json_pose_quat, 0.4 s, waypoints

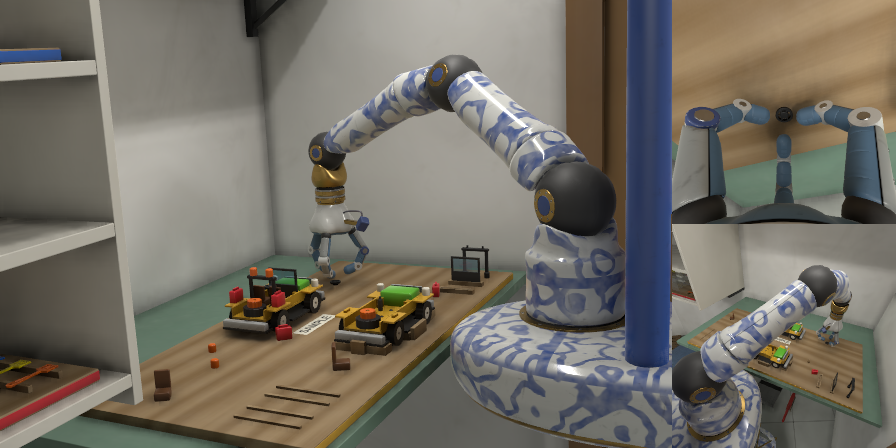R 590 -250 36, 0 0 -100, 77 64 0, 33, tips 0 -26 132, 21 12 132, -21 12 132. Base. Camera -203 1212 471, 46 -86 -20, -89 -46 -6
{"arm": {"position": [0.590, -0.250, 0.036], "rotation": [0.000, 0.425, 0.905, -0.001], "gripper": 0.033, "thumb": [0.000, -0.026, 0.132], "index": [0.021, 0.012, 0.132], "middle": [-0.021, 0.012, 0.132]}, "base": [0.000, 0.000, 0.000]}

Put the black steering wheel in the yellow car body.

{"arm": {"position": [0.590, -0.250, 0.034], "rotation": [0.000, 0.441, 0.898, -0.001], "gripper": 0.036, "index": [0.023, 0.013, 0.133], "middle": [-0.023, 0.013, 0.133]}}
